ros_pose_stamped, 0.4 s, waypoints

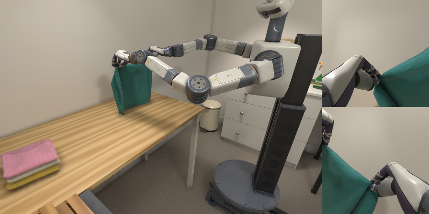R 765 29 1094, 70 1 -71, 71 2 70, 0, tips 15 39 124, 21 53 126, 4 52 126, -13 47 122, -28 49 110. L 841 254 1094, 68 -15 -71, -69 16 -70, 0, tips 14 -39 124, 22 -50 126, 4 -50 125, -13 -47 122, -28 -49 110. Base. Camera 232 1142 1315, 33 -85 -42, -93 -36 1
right_pose: {position: {x: 0.7654, y: 0.0291, z: 1.0943}, orientation: {x: 0.648, y: 0.661, z: 0.270, w: 0.267}}
right_gripper: {position: 0.0000}
right_thumb: {thumb_x: 0.0149, thumb_y: 0.0394, thumb_z: 0.1243}
right_index: {index_x: 0.0213, index_y: 0.0528, index_z: 0.1261}
right_middle: {middle_x: 0.0036, middle_y: 0.0520, middle_z: 0.1258}
right_ring: {ring_x: -0.0129, ring_y: 0.0473, ring_z: 0.1219}
right_little: {little_x: -0.0280, little_y: 0.0491, little_z: 0.1096}
left_pose: {position: {x: 0.8410, y: 0.2543, z: 1.0941}, orientation: {x: -0.576, y: 0.724, z: -0.295, w: 0.238}}
left_gripper: {position: 0.0000}
left_thumb: {thumb_x: 0.0140, thumb_y: -0.0389, thumb_z: 0.1241}
left_index: {index_x: 0.0215, index_y: -0.0504, index_z: 0.1257}
left_middle: {middle_x: 0.0038, middle_y: -0.0495, middle_z: 0.1247}
left_ring: {ring_x: -0.0128, ring_y: -0.0466, ring_z: 0.1217}
left_little: {little_x: -0.0278, little_y: -0.0490, little_z: 0.1096}
base: {forward: 0.0000, left: 0.0000, turn_left: 0.000}

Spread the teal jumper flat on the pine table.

right_pose: {position: {x: 0.7299, y: 0.0408, z: 1.0616}, orientation: {x: 0.656, y: 0.667, z: 0.253, w: 0.246}}
right_thumb: {thumb_x: 0.0200, thumb_y: 0.0745, thumb_z: 0.1059}
right_index: {index_x: 0.0194, index_y: 0.0320, index_z: 0.1166}
right_middle: {middle_x: 0.0047, middle_y: 0.0412, middle_z: 0.1199}
right_ring: {ring_x: -0.0129, ring_y: 0.0472, ring_z: 0.1219}
right_little: {little_x: -0.0278, little_y: 0.0499, little_z: 0.1095}
left_pose: {position: {x: 0.8054, y: 0.2657, z: 1.0608}, orientation: {x: -0.577, y: 0.736, z: -0.277, w: 0.218}}
left_gripper: {position: 0.0006}
left_thumb: {thumb_x: 0.0194, thumb_y: -0.0732, thumb_z: 0.1062}
left_index: {index_x: 0.0186, index_y: -0.0291, index_z: 0.1153}
left_middle: {middle_x: 0.0048, middle_y: -0.0423, middle_z: 0.1203}
left_ring: {ring_x: -0.0128, ring_y: -0.0465, ring_z: 0.1217}
left_little: {little_x: -0.0277, little_y: -0.0490, little_z: 0.1096}
